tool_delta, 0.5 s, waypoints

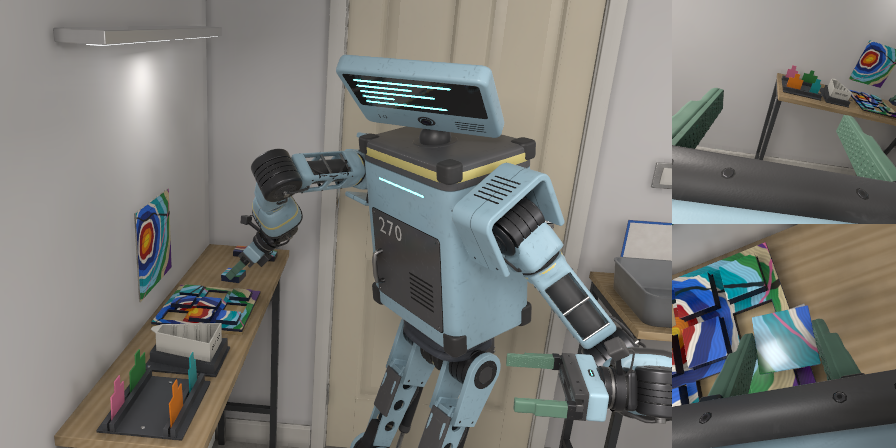R -257 700 1641, -65 75 15, 22 -1 97, 54. L 312 523 838, -98 7 16, 16 -5 99, 110. Base. Camera 782, 2 31 95, 100 -5 0

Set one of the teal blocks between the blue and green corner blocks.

R489468490546501449490 B500500500
